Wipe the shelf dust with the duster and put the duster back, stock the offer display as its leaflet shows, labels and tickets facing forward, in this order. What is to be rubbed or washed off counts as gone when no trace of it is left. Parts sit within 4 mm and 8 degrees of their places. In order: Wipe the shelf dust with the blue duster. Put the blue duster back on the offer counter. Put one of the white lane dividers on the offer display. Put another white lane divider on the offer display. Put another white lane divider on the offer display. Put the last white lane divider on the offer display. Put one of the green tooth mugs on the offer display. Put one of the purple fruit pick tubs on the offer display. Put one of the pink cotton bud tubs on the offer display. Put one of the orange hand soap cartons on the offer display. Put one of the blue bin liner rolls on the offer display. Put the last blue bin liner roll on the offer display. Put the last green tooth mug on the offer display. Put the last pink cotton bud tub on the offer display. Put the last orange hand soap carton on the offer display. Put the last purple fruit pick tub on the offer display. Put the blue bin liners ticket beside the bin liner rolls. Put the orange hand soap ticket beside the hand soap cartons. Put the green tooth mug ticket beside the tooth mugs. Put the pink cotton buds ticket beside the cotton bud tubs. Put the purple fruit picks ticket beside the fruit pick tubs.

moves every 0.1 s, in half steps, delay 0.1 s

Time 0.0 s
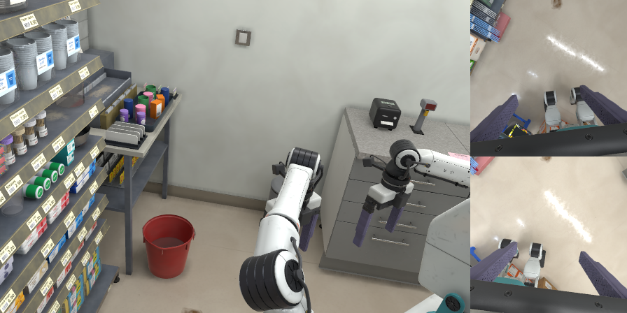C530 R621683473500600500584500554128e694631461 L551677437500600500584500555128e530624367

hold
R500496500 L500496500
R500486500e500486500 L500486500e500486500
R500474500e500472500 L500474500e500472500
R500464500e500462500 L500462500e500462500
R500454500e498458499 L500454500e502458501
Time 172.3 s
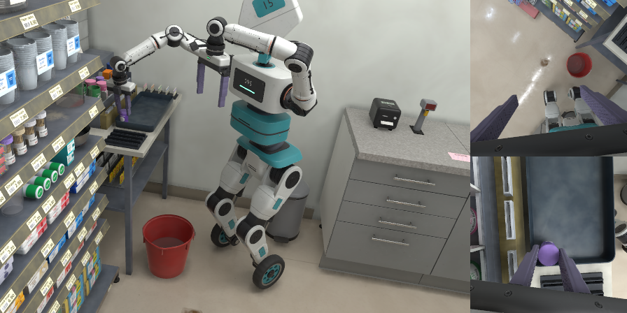C530 R390723723505599516595500469040e445628750 L496650612500600500438500579128e569597597

R499432503500484500500
R497440505502472499500
R494446508502466499500
R491448511499464498500
R490452514499464498500
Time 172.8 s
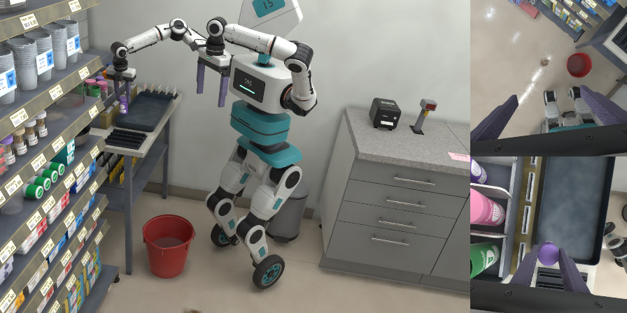C530 R389706725501599517600500494040e449621754 L496650612500600500438500579128e569597597

R487456517500462500500e509494522
R485458520500462500500
R485462524500464500500
R483464526500464500500
R482466527500464500500
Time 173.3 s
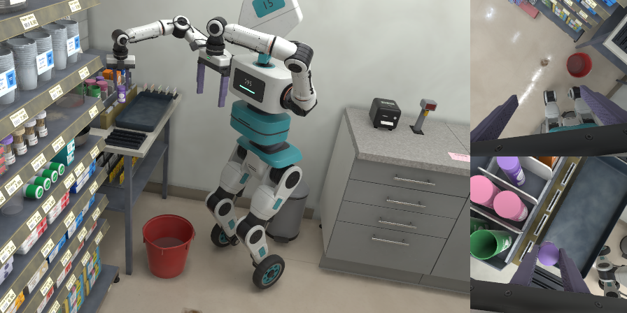C530 R385696730496599516596500526040e451620758 L496650612500600500438500579128e569597597

R480470530503464501500
R479472532503462501500
R477476533500462500500
R477478533500464500500
R478480535500464500500
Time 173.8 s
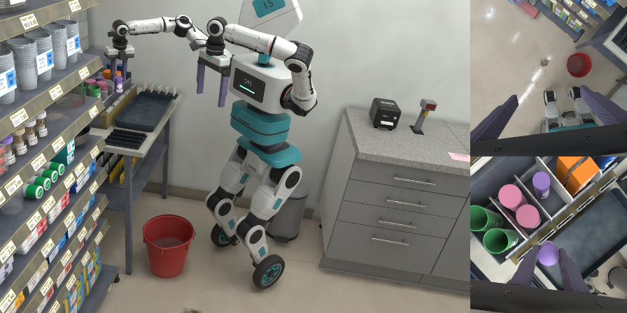C530 R379688739490599514581500559040e452620764 L496650612500600500438500579128e569597597

R478482537500464500500
R476484537500462500500
R475486538500462500500
R475490538500464500500
R475492538503464501500
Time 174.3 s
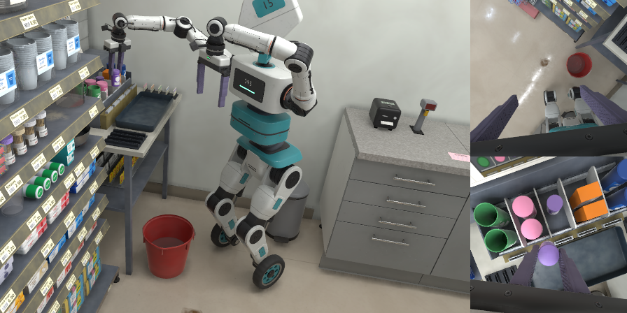C530 R372683750486599508552500585040e452623767 L496650612500600500438500579128e569597597

R475494540503462501500
R474496542500462500500
R474502542500466500500
R476506537501468502500
R482510527501474502500
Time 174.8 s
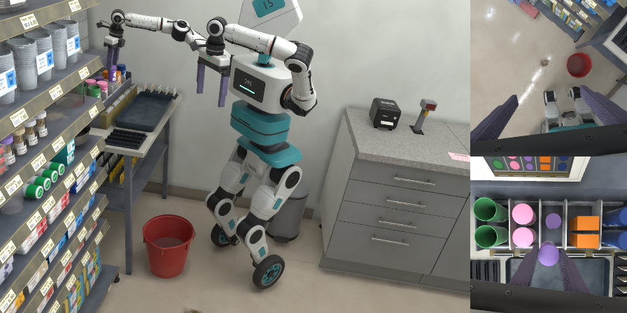C530 R365683760484599504523500597040e450626766 L496650612500600500438500579128e569597597

R489512516501482502500
R494508506
hold
hold
R496516499500498500500
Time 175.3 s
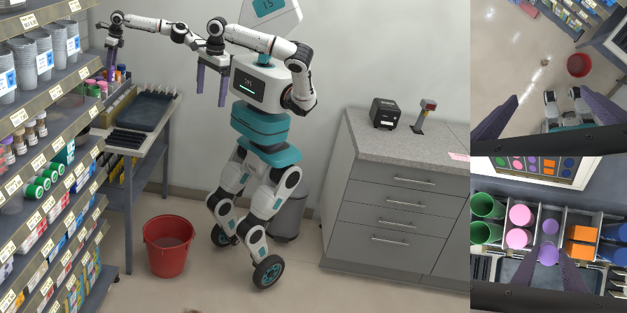C530 R363685764483598502512500599040e449628766 L496650612500600500438500579128e569597597

R492536501
R490548501499498498500
R494550500
R496544499
R500538500
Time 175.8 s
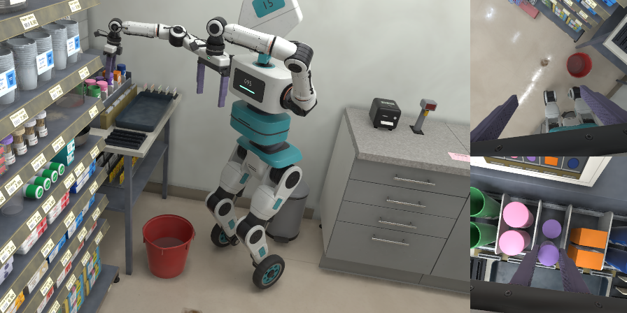C530 R361697764484599502510500599040e447633765 L496650612500600500438500579128e569597597

R500530500
R500522500500500500512
hold
hold
hold
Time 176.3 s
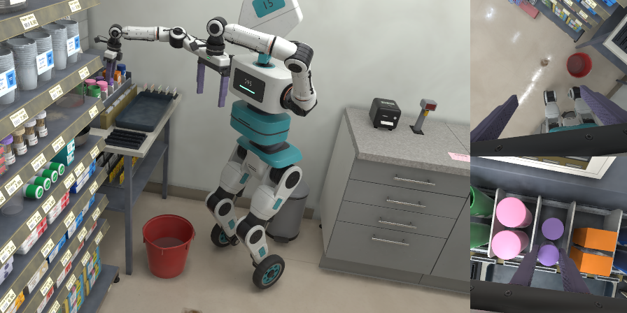C530 R361702763484599502510500599040e447635767 L496650612500600500438500579128e569597597

hold
hold
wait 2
R501472502500502500500
R503446503500506500468
R515442514500512500500
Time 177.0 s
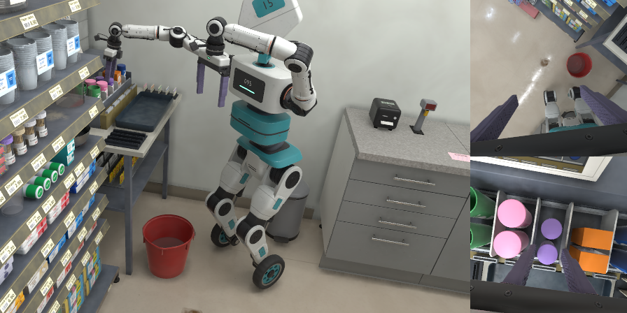C530 R362696764484599502513500599052e448633766 L496650612500600500438500579128e569597597

R529452530500522500500
R545470553500530500500e534490567
R555486566501534497500
R560502569501536497500
R560512567499536498500
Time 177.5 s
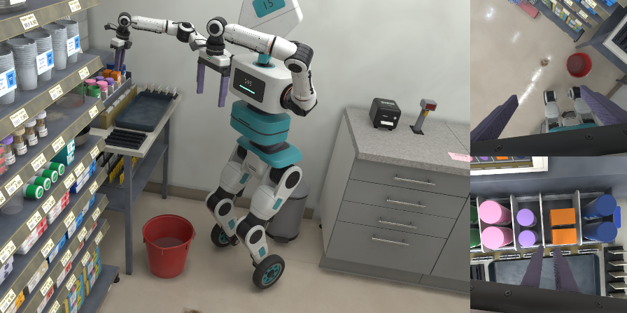C530 R372688776485599506537500593020e455630779 L496650612500600500438500579128e569597597

R560518567499536498500
R559520565501536497500e534584558 L500500500
R559524563501538497500
R555526560499536498500e507634515 Le500500500
R548524550499532498500
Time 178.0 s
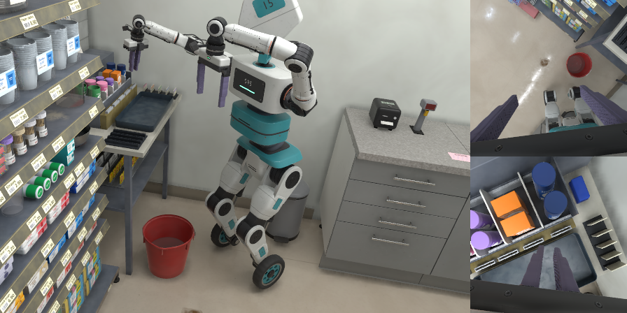C530 R389694795487599510568502573020e465659796 L496650612500600500438500579128e569597597

R545524546503528495500e515552506
R542522543503526495500e525518517
R543522549501528497500e533512525
R547526552501530497500e538514525
R550528555501532497500e542518524
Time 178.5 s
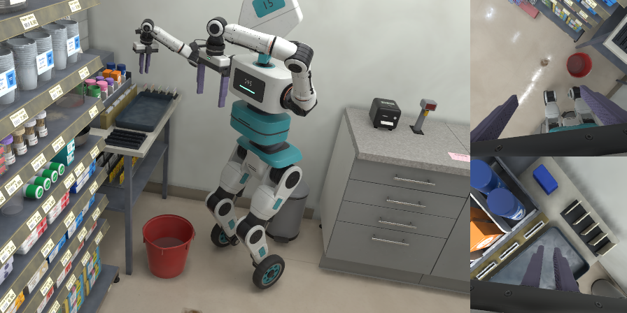C530 R401701808492599513586500551020e473669801 L496650612500600500438500579128e569597597

R552532557499536498500e543522522
R555536558499536498500e542522520
R553538558499536498500e545524517
R553540558500536500500e545520517
R555544558502538499500e544524513
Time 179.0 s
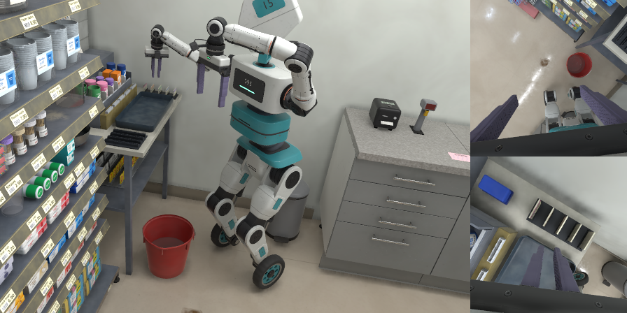C530 R414709823497599513598500522020e483674806 L496650612500600500438500579128e569597597

R552548557502536499500e540528508
R549552553500534500500
R539548542499528498500
R523540526499520498500
R512528511500512500500
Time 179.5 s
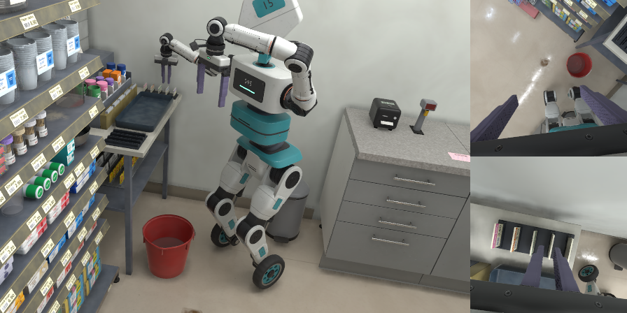C530 R427722837502599514600499491020e493681808 L496650612500600500438500579128e569597597

hold
hold
hold
R500502500
R503516501
R503530501
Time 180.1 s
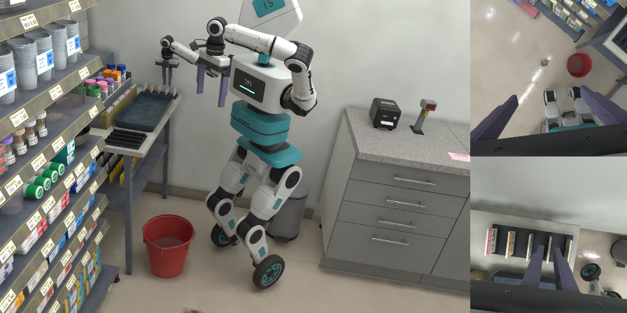C530 R428726838502599514599500488020e495683808 L496650612500600500438500579128e569597597

R500536500
R500536500
R500528500
R500518500
R500510500
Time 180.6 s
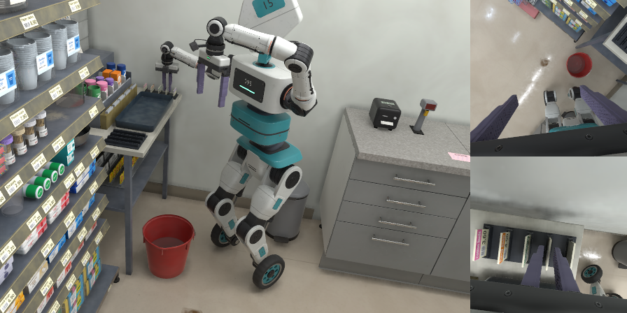C530 R428734838502599514599500488020e497685807 L496650612500600500438500579128e569597597

hold
hold
R500498500500500500480
hold
hold
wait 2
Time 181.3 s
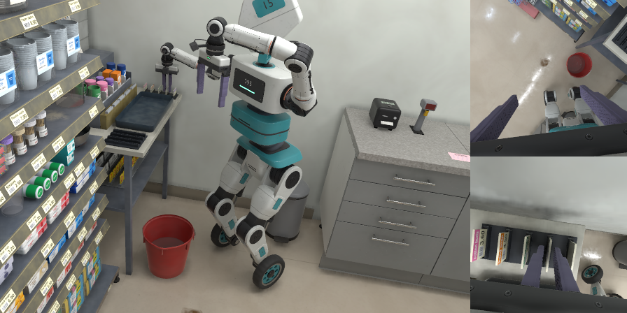C530 R428735838502599514599500488015e497685807 L496650612500600500438500579128e569597597

hold
hold
hold
R499476498
R494452496
R475444483 L500500500
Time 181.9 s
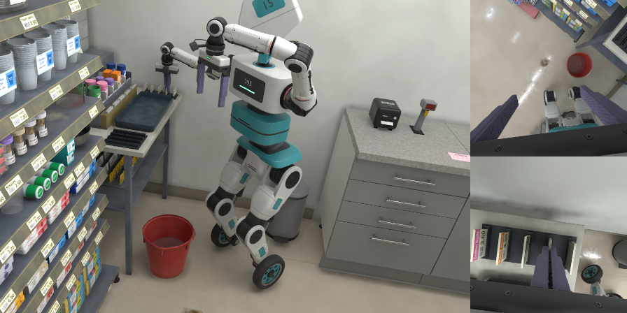C530 R428731838502599514599500488003e496683808 L496650612500600500438500579128e569597597

R454444469
R436448458
R425454451
R421460446
R419466445
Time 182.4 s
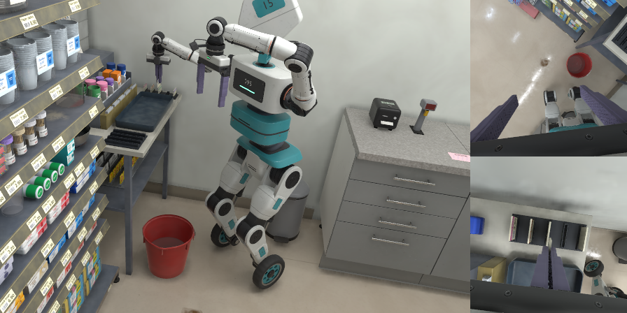C530 R412717827503599514599499488003e479671804 L496650612500600500438500579128e569597597

R416470443499498503500
R417474445
R419480447
R427488450
R444500464
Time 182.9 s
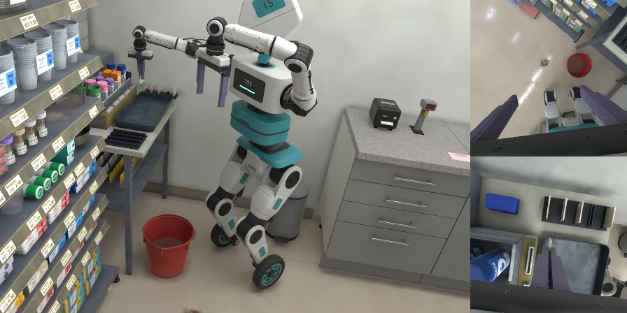C530 R390710812503599514599499488003e461649792 L496650612500600500438500579128e569597597

R463510476
R482510489
hold
hold
R500500500
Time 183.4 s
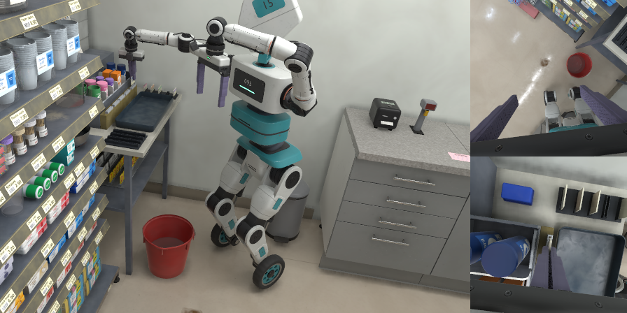C530 R383711807502599513599500488003e457646787 L496650612500600500438500579128e569597597

R499502498
R501508502
R503516503502502499500
R503520501
R500520500500500500500
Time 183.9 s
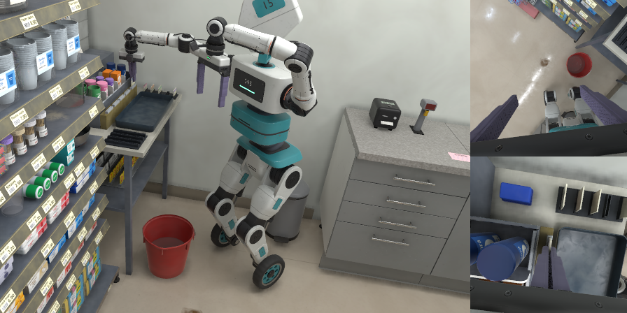C530 R384714807502599514599500487003e457647787 L496650612500600500438500579128e568597597

R500518500e499496498
R500516500
R500508500
hold
hold
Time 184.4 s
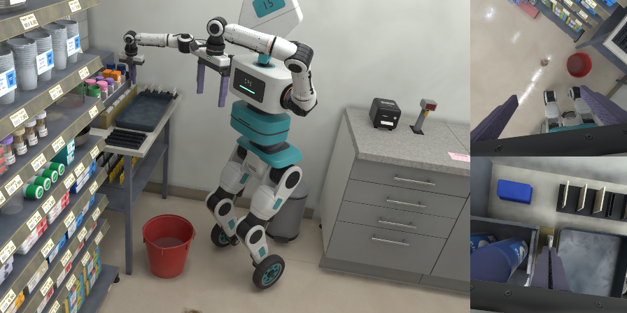C530 R383717807502599514599500488003e456646786 L496650612500600500438500579128e568597597

R503502501500500500517
hold
hold
hold
hold
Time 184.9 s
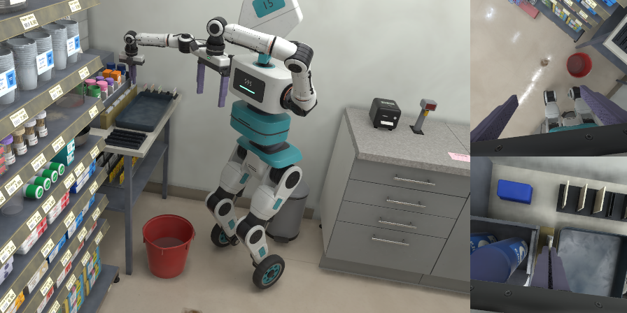C530 R384717807501599514599500488009e457646787 L496650612500600500438500579128e569597597

hold
R497496499
R497470499
R503446501
R514450517
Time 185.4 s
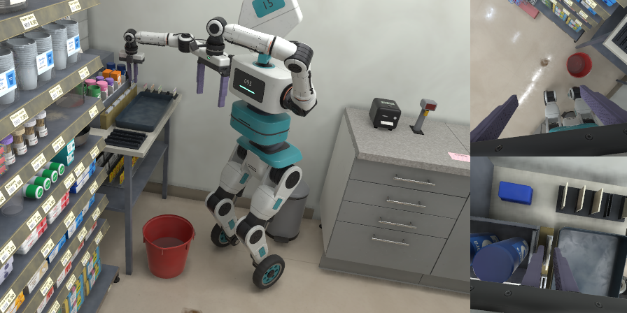C530 R384711808501599514599500488020e457645787 L496650612500600500438500579128e568597597

R527472537
R541500562
R553522579
R555538583
R553546579
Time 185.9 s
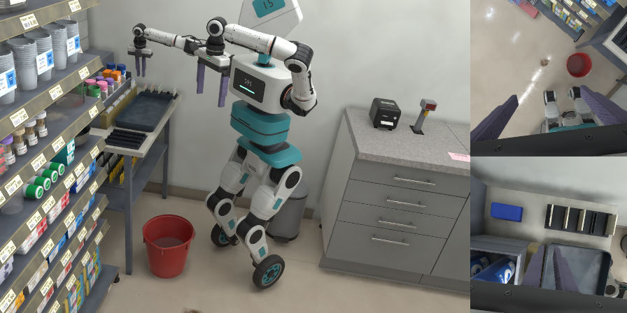C530 R395712825501599513599501488020e466656797 L496650612500600500438500579128e568597597

R550552574
R545554567
R533546550
R521536531
R509520514
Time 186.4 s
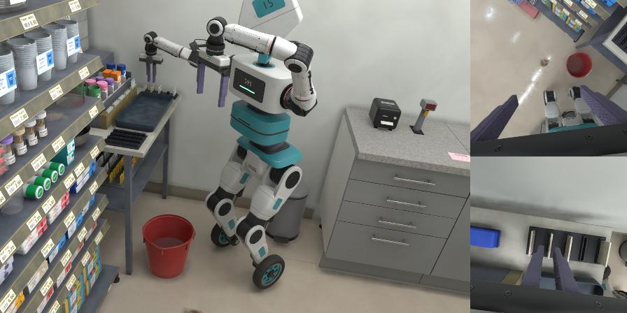C530 R405724839501599513599500488020e471668800 L496650612500600500438500579128e569597597

hold
hold
R501516502
R501532502
R501536502
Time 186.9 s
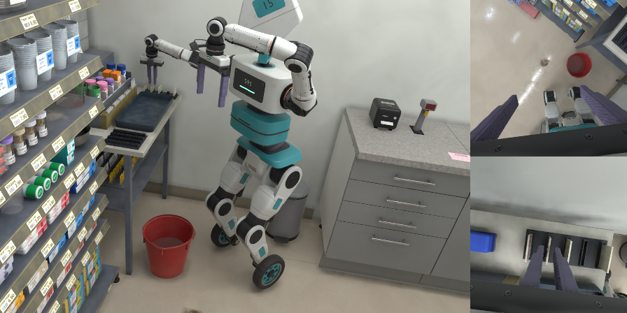C530 R406728841502599514599500488020e472670800 L496650612500600500438500579128e569597597

R500534500
R499526498
R499518498
R500510500
hold
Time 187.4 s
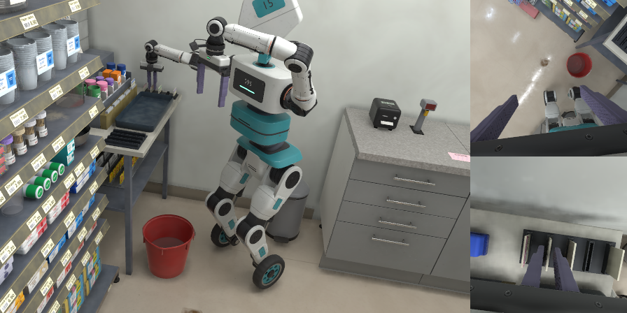C530 R406735840502599514599500488020e473673800 L496650612500600500438500579128e569597597

hold
R500500500500500500480
hold
hold
hold
hold
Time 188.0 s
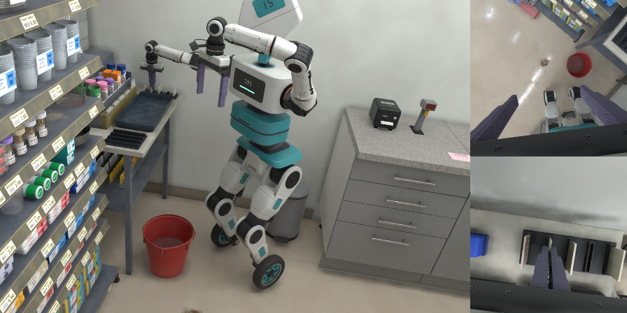C530 R406735841502599514599500488003e473673800 L496650612500600500438500579128e569597597

hold
R499478498
R496454493
R487442473
R479438450
R472438435
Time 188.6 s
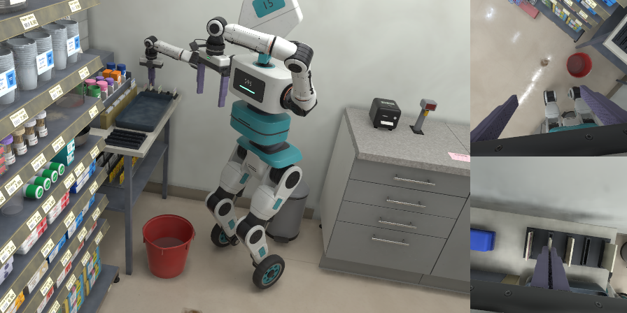C530 R404727838501599514599500488003e472671800 L496650612500600500438500579128e568597597

R468442428
R467444425
R464448423
R464452421
R463454420
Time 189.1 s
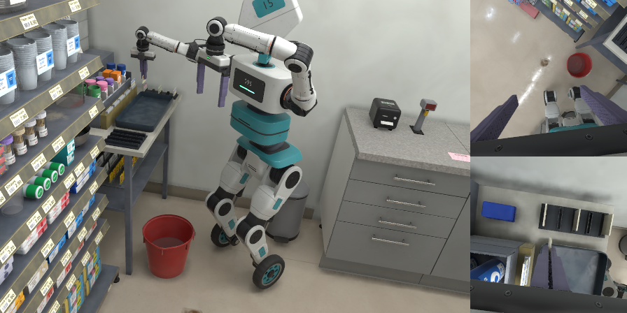C530 R396711818502599515599500488003e467660798 L496650612500600500438500579128e568597597

R462460418498498501500
R461468414
R459482414498500501500e465450451
R461498418
R467522433 L500500500
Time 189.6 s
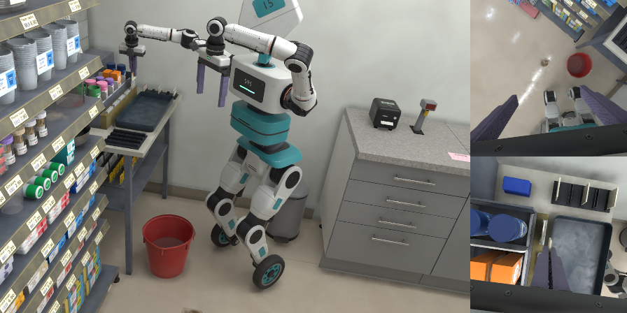C530 R385701793503599515599499488003e457639785 L496650612500600500438500579128e569597597

R479538454
R488544477
R495538491
R499522496
L500500500
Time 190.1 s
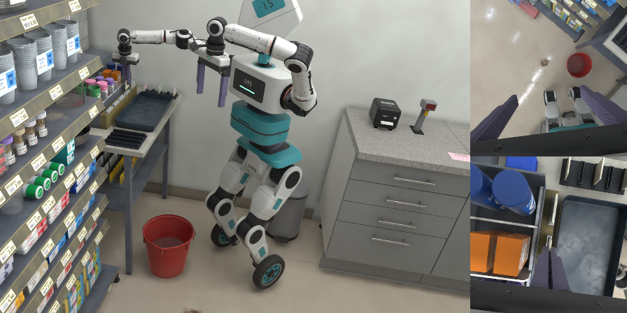C530 R381711784502599515599500488003e454640781 L496650612500600500438500579128e569597597

hold
R501500502
hold
hold
R500508500
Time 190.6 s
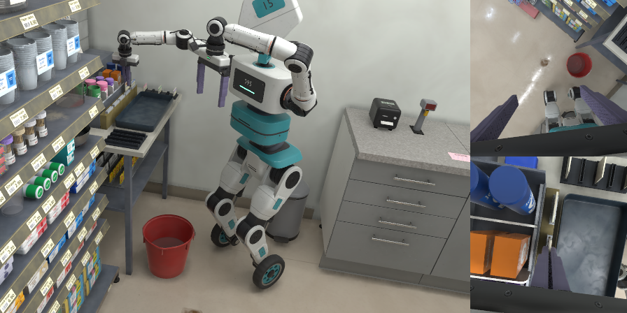C530 R381711784502599514599500488003e454640781 L496650612500600500438500579128e569597597

R500516500
R501520502
R501520502
R500518500
R502516499
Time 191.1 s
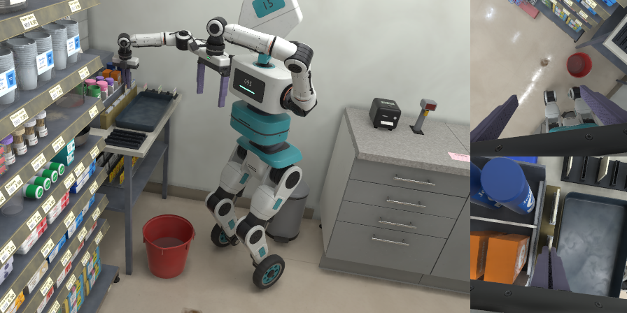C530 R380716784502599514599500488003e454641782 L496650612500600500438500579128e569597597

R502510499
hold
hold
R502502499499500498500
hold
hold
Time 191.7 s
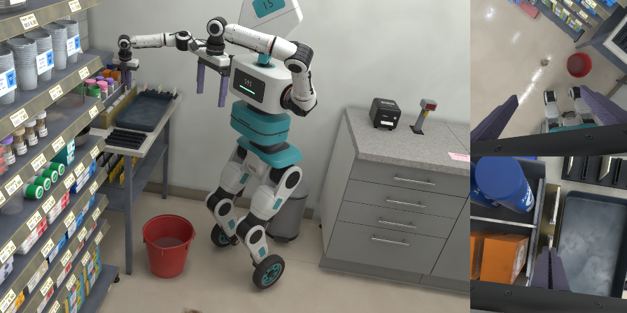C530 R380717784502599514599500488003e454642782 L496650612500600500438500579128e569597597

R502502499500500500517
hold
hold
R502502499499500498500
hold
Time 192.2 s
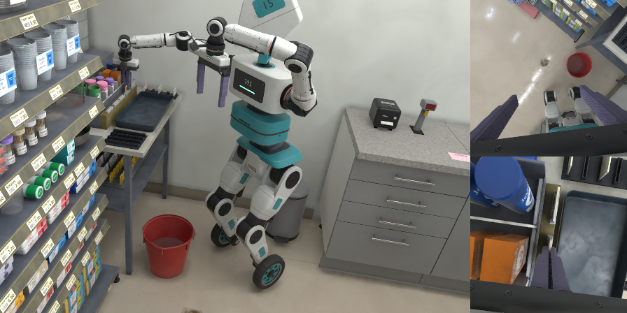C530 R381717784501599514599500488004e454642782 L496650612500600500438500579128e569597597

R500500500
R500494500
R498472501
R498446501
R504434505498500501500
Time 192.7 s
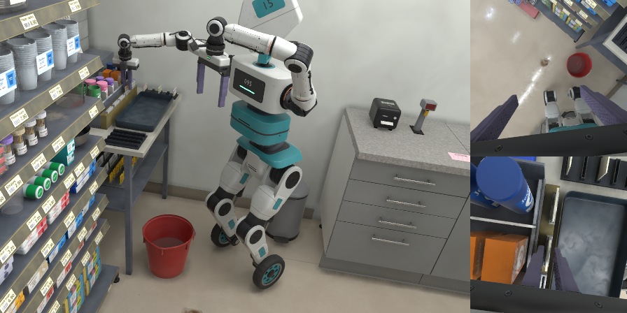C530 R381713784502599514599500488020e454640781 L496650612500600500438500579128e569597597

R511436513
R521464533497500499500
R535496554496500499500e531534551
R546524569
R550538576496500501500
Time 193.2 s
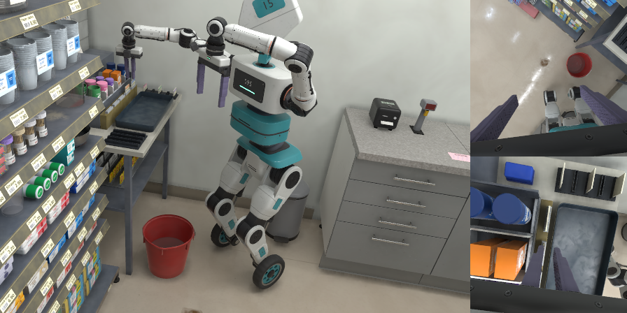C530 R387704793501599510599500488020e462646792 L496650612500600500438500579128e568597597

R550546574496500499500
R548550570496500499500
R552548574496500499500
R553546579496500499500
R557544582497500499500
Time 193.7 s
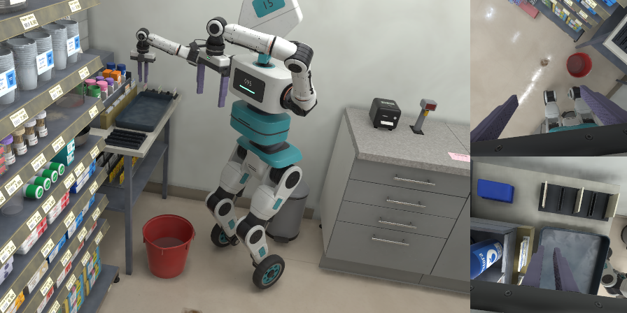C530 R400716813500600504599500488020e472672799 L496650612500600500438500579128e569597597

R555540583497500499500
R551532580497500499500
R550524574e532498521
R538512559500500500500
R526504542
